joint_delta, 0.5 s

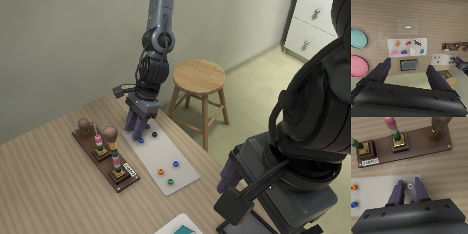R joints -19 42 -36 77 7 -26 -111, 254 -417 25, 40 -15 -90, -35 -94 0, 30. L joints 82 13 -99 75 -68 -2 -60, 536 14 375, 4 -17 -98, -53 -84 12, 94. Torso joints 727. Base. Camera 753 34 759, -60 -36 -71, -52 86 0

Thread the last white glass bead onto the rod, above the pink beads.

R505494497488501506498483 B500500500
